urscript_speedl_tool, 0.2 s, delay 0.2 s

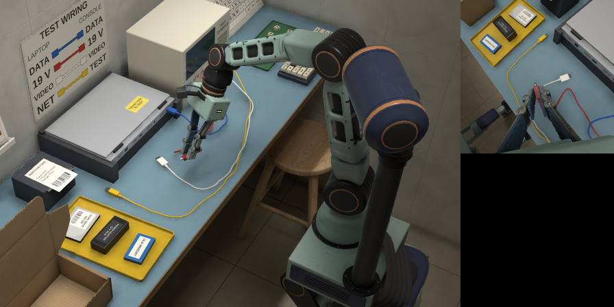R -60 1300 1428, -30 93 -21, -57 0 82, 12. Base. Camera 1412, 2 68 74, 100 -4 0

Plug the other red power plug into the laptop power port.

speedl(in_tool([-0.090, 0.077, -0.006, -0.37, 0.01, 0.98]), a=5)
rq_move(255)
set_base([0.000, 0.000, 0.00])
